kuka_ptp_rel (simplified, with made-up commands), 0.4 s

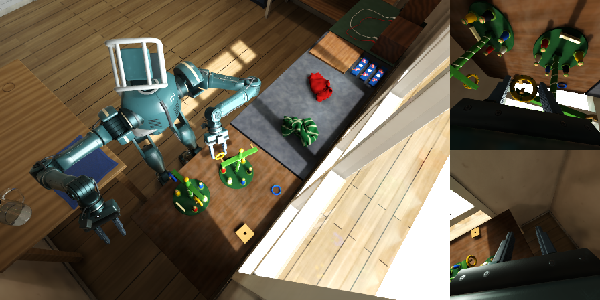R joints 141 72 -105 96 -95 87 33, 493 -448 428, 65 -14 -74, -21 -98 0, 44. L joints 86 45 -73 132 -114 83 -105, 423 86 218, 52 -27 -81, 24 96 -17, 57. Torso joints 339. Base. Camera 791 -262 1322, -30 32 -90, 67 74 4

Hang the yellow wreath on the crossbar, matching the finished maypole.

L: PTP_REL {A1 0.23, A2 -1.80, A3 -1.96, A4 -5.11, A5 -0.64, A6 -2.41, A7 -2.53}
L: GRIP(47.7)
